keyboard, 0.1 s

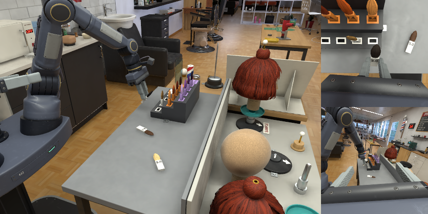R -327 201 524, 62 7 78, 77 -24 -59, 110. L -80 463 973, 29 95 -11, -43 3 -90, 21. Base. Camera 559, -1 48 88, 100 2 0

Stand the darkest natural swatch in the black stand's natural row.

R> w1 L> d10 r2 w20 k2 l4 x20
